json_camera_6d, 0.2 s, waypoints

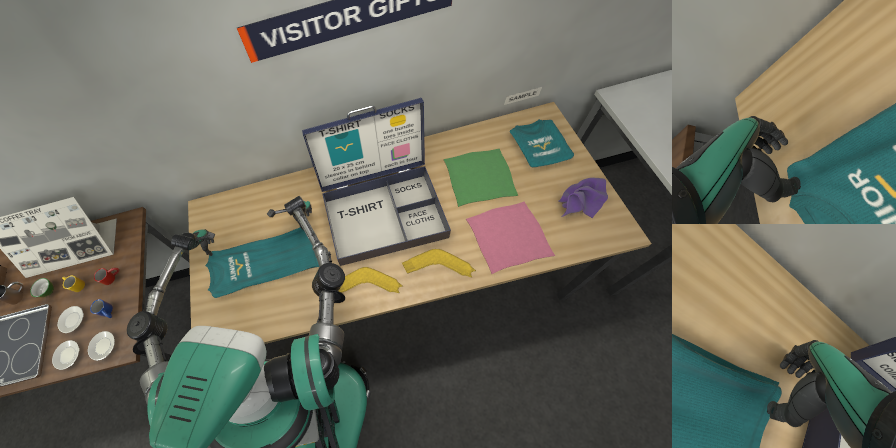R -144 -10 1654, 20 66 72, -14 -71 69, 53, tips 15 13 124, 21 81 125, 4 81 125, -13 82 121, -28 83 109. L -543 100 1668, 20 59 78, 17 76 -62, 52, tips 15 -14 124, 21 -81 125, 4 -81 125, -13 -82 121, -27 -82 109. Base. Camera 2270, -16 -46 -87
{"right": {"position": [-0.144, -0.010, 1.654], "rotation": [-0.970, 0.239, 0.046, -0.142, -0.709, 0.690], "gripper": 0.053, "thumb": [0.015, 0.013, 0.124], "index": [0.021, 0.081, 0.125], "middle": [0.004, 0.081, 0.125], "ring": [-0.013, 0.082, 0.121], "little": [-0.028, 0.083, 0.109]}, "left": {"position": [-0.543, 0.100, 1.668], "rotation": [0.965, -0.257, -0.048, 0.172, 0.764, -0.622], "gripper": 0.052, "thumb": [0.015, -0.014, 0.124], "index": [0.021, -0.081, 0.125], "middle": [0.004, -0.081, 0.125], "ring": [-0.013, -0.082, 0.121], "little": [-0.027, -0.082, 0.109]}, "base": [0.000, 0.000, 0.000]}

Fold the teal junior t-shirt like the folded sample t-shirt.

{"right": {"position": [-0.153, -0.027, 1.604], "rotation": [-0.971, 0.237, 0.041, -0.159, -0.761, 0.629], "gripper": 0.056, "thumb": [0.015, 0.012, 0.124], "index": [0.021, 0.082, 0.125], "middle": [0.004, 0.082, 0.125], "ring": [-0.013, 0.082, 0.121], "little": [-0.028, 0.085, 0.109]}, "left": {"position": [-0.547, 0.085, 1.616], "rotation": [0.966, -0.256, -0.048, 0.182, 0.795, -0.578], "gripper": 0.055, "thumb": [0.015, -0.012, 0.124], "index": [0.021, -0.081, 0.125], "middle": [0.004, -0.082, 0.125], "ring": [-0.013, -0.083, 0.121], "little": [-0.028, -0.085, 0.109]}, "base": [0.001, 0.000, -0.001]}
